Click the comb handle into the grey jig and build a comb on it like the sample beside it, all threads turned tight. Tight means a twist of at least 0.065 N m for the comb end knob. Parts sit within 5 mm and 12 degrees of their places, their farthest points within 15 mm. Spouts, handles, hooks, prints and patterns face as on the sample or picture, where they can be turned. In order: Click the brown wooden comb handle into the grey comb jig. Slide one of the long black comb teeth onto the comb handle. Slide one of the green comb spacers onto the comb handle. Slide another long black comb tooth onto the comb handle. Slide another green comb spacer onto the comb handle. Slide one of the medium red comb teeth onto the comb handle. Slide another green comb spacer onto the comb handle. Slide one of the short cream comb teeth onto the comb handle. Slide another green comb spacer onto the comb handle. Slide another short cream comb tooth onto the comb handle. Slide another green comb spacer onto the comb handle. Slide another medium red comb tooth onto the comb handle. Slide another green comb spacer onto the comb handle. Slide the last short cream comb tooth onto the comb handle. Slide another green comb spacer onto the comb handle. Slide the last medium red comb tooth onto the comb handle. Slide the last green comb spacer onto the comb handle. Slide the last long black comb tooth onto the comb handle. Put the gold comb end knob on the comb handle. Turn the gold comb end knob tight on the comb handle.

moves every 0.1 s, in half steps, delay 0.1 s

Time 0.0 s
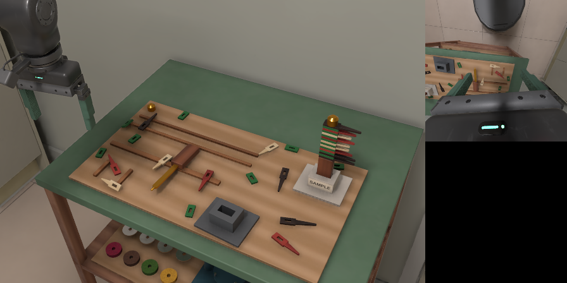C541 R423640434500600500405500531110e381545361

hold
B500497500
B500488500
B499476500
R505500498 B499464500
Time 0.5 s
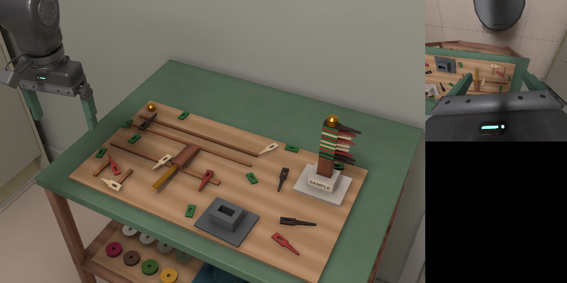C541 R428640433500600500405500531110e386545359

B499454499
B498446499
B498441500
B498438500
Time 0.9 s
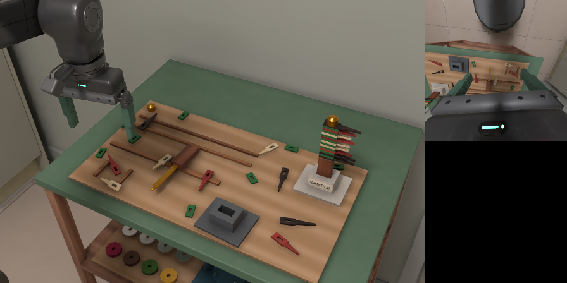C541 R450640425500600500405500531110e407545351

B498437499
B498438499
B498441500
B498447500
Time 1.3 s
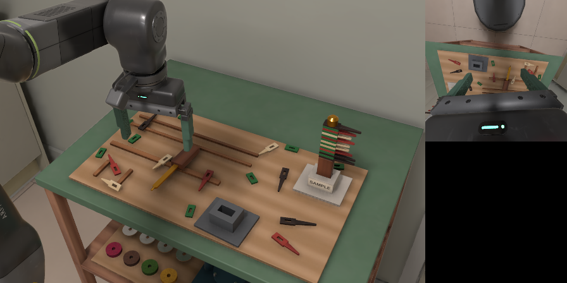C541 R476640415500600500405500531110e433545342

B499455500
B499465500
B499476500
B500487499
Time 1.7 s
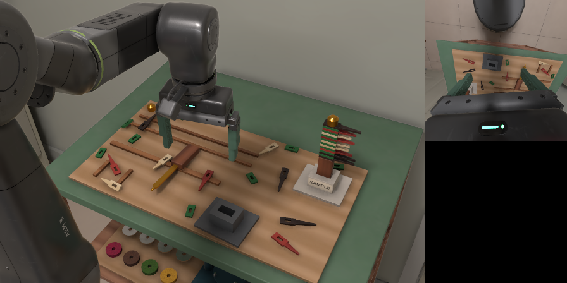C541 R492640410500600500405500531110e448545336

hold
hold
hold
hold
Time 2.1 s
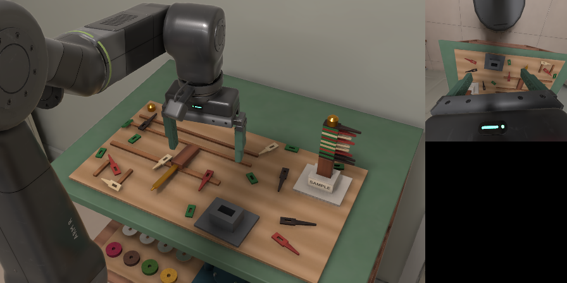C541 R492640410500600500405500532110e449545336

hold
R491516519500488500500
R483534540498472501500
R480538548496452500500
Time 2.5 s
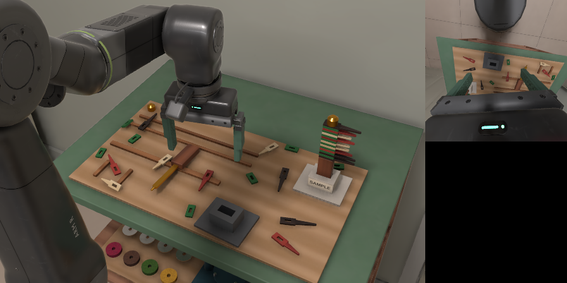C541 R491643414500600499402500522110e451545341

R482534543494436501500
R482532539494428501500
R484532538496426500500
R484532538497426497500
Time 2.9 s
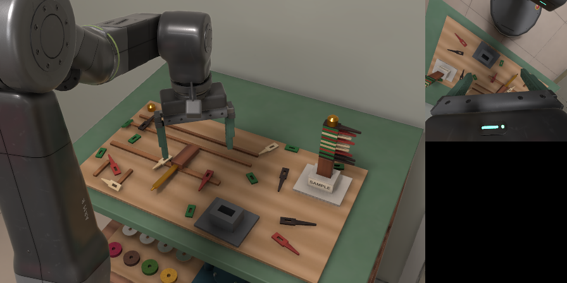C541 R487651423501600495405500470110e453547353

R485530540497428497500
R487530539497428497500
R487530539496428495460
R486530537496428495460
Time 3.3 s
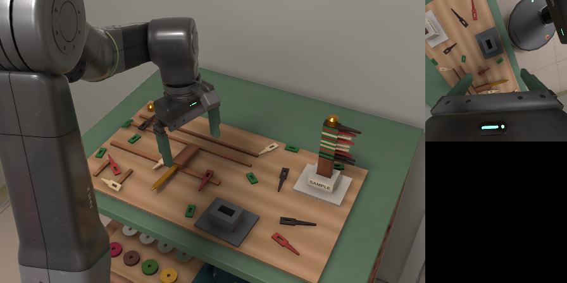C541 R484658432508600493436500424110e452550363

R487532539498428495460
R487532539499426494500
R485530540500426496500
R485528540500428496460
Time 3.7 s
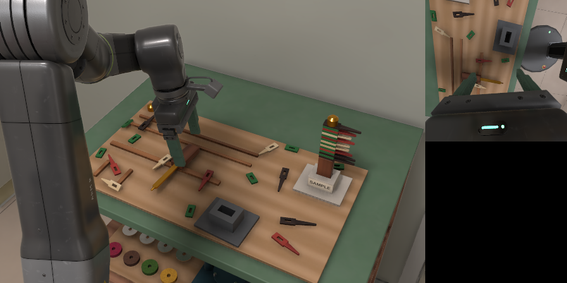C541 R481665441514599498487500401070e451553371

R486530541499428494469
R486530541502428495500
R486530541505428496500
R485532540504426494500
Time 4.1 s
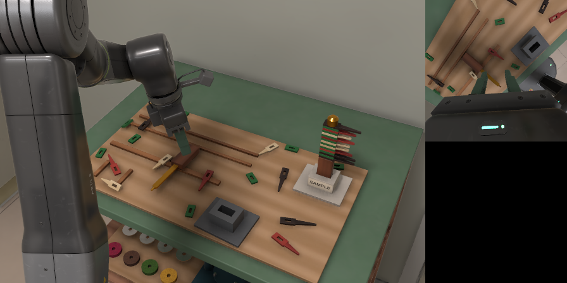C541 R478672451517598508541500409039e449556378

R483534540504426494500
R482540543505428496500
R482546543505434498500
R484550533504456498500
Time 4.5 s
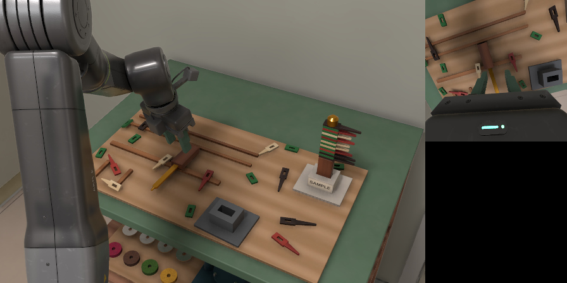C541 R474682461513597519582500443039e449560386

R490546522502480499500
R494528511
R498508501
hold
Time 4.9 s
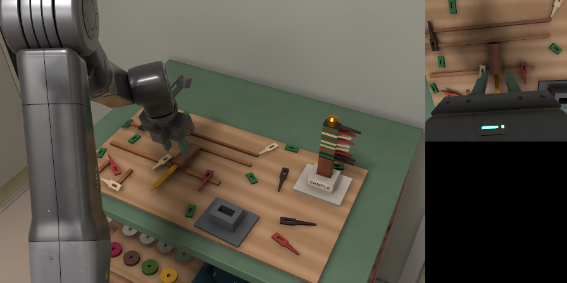C541 R472688464512597520587500451039e448564392

hold
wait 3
R501496497
hold
hold
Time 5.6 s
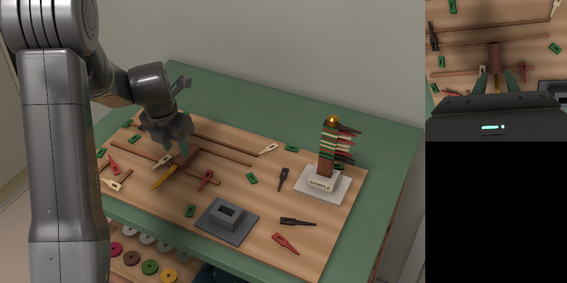C541 R472688464512597520587500451039e449563391

hold
R499524498512500492500
R498546501521500488500
R495550498518500492500
R497542497511500495500
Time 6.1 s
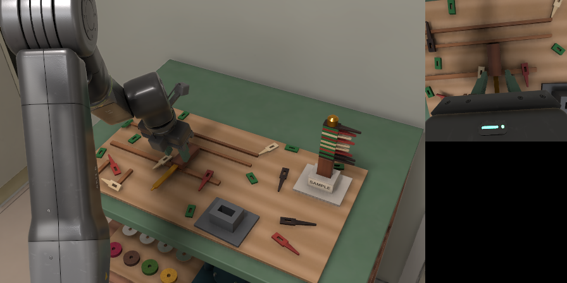C541 R472694464517594529587500451039e447566395

R498524496
hold
hold
R500498500500500500461
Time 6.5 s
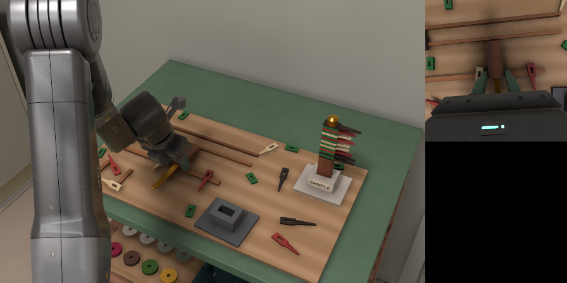C541 R472699464518593532587500451039e448568397

hold
hold
hold
hold
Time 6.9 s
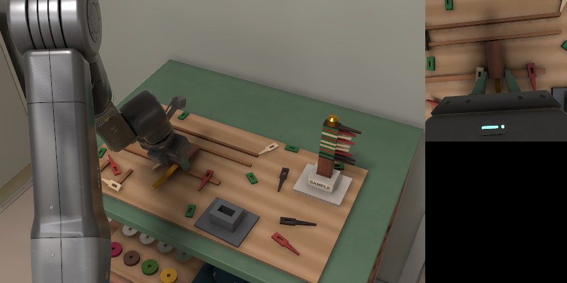C541 R472699464518593532587500451033e448568398

R501498497
hold
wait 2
R502468495504502498500
R505440491506510499500
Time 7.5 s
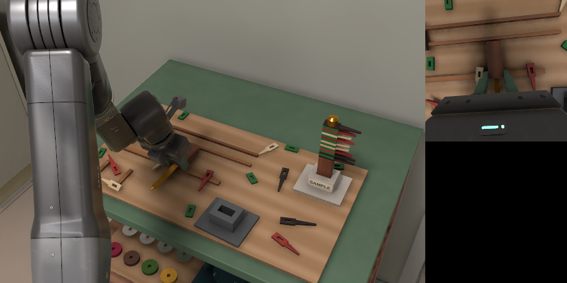C541 R472697464519593533587500450032e448566395

R508430483515534513500
R512436477522558530500
R514446474526566539500
R514456474528568542500
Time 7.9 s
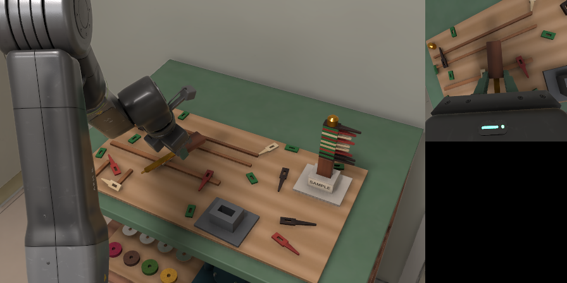C541 R474683460515590540560524424032e449558382

R518464472529570544500
R519468469527568545500
R520470467527568545500
R519472465528568547500
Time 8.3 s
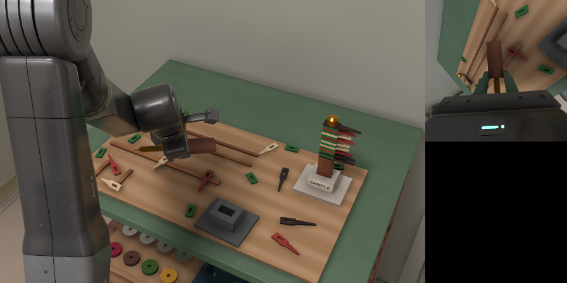C541 R478676453509585553502553415032e452553371

R521472464528566547500
R522472466527566545500
R523474468526562543500
R521476469527558540500
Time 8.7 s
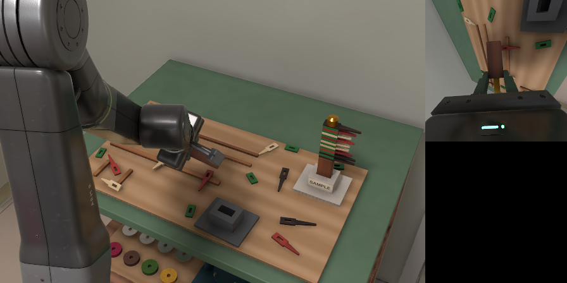C541 R483670446511575565444558441032e453549361

R523476468528558542500
R526478464529558546500
R528482461531560545500
R528488461533560544500
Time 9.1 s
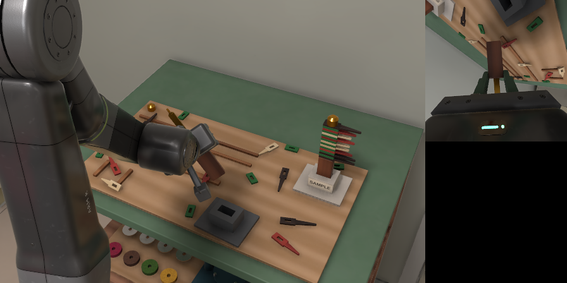C541 R488665438519564574410541488032e453548355

R530494460534560542500
R529502458533558540500
R532510455533556535500
R536518449533552529500
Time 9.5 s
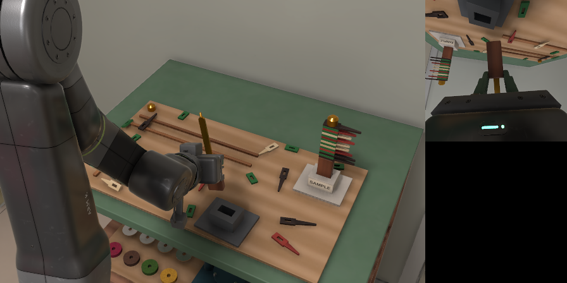C541 R495666429535552578407508537032e453548357

R532526455522538514500
R523532468506520499500
R511524482
R503510492499502498500
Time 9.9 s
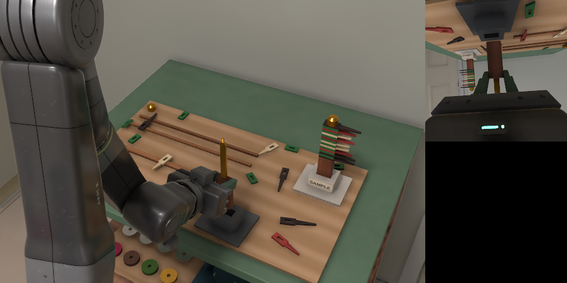C541 R500671422547547575415500553032e456552369

hold
hold
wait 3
R498500501
hold
